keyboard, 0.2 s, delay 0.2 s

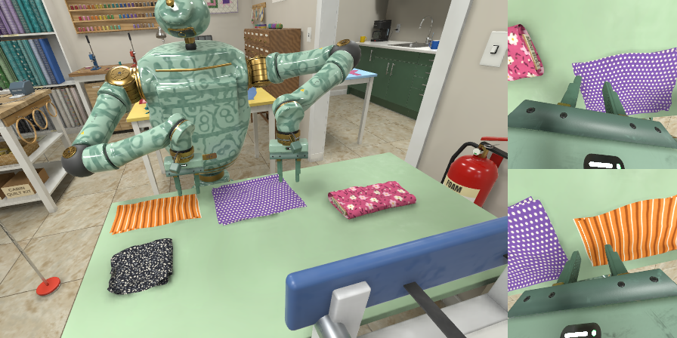R -234 463 659, -4 100 -1, -97 -4 -23, 45. L 88 429 658, 3 100 -9, -99 3 11, 40. Base. Camera 1338, -3 51 86, 100 5 0

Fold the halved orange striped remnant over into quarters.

R> f19 w4
